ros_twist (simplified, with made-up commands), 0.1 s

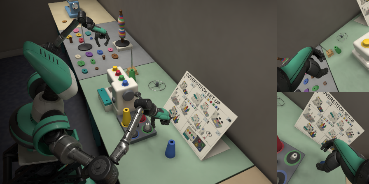R 606 -269 143, 1 0 -100, 100 1 1, 50, tips 15 14 124, 24 79 126, 7 79 125, -10 40 66, -21 39 60. L 518 383 316, -1 0 -100, -100 0 1, 29, tips 15 -25 124, 23 -68 125, 7 -68 125, -10 -40 66, -21 -39 60. Base. Camera 181 -949 1008, 32 71 -63, 91 -41 0

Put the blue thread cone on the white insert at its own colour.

right_twist: {linear: {x: 0.031, y: -0.186, z: -0.001}, angular: {x: 0.00, y: 0.00, z: 0.00}}
right_gripper: {position: 0.050}
right_thumb: {thumb_x: 0.000, thumb_y: 0.000, thumb_z: 0.000}
right_index: {index_x: 0.000, index_y: 0.000, index_z: 0.000}
right_middle: {middle_x: 0.000, middle_y: 0.000, middle_z: 0.000}
right_ring: {ring_x: 0.000, ring_y: 0.000, ring_z: 0.000}
right_little: {little_x: 0.000, little_y: 0.000, little_z: 0.000}
left_twist: {linear: {x: 0.000, y: 0.000, z: 0.000}, angular: {x: 0.00, y: 0.00, z: 0.00}}
left_gripper: {position: 0.029}
left_thumb: {thumb_x: 0.000, thumb_y: 0.000, thumb_z: 0.000}
left_index: {index_x: 0.000, index_y: 0.000, index_z: 0.000}
left_middle: {middle_x: 0.000, middle_y: 0.000, middle_z: 0.000}
left_ring: {ring_x: 0.000, ring_y: 0.000, ring_z: 0.000}
left_little: {little_x: 0.000, little_y: 0.000, little_z: 0.000}
cmd_vel: {linear: {x: 0.000, y: 0.000}, angular: {z: 0.00}}
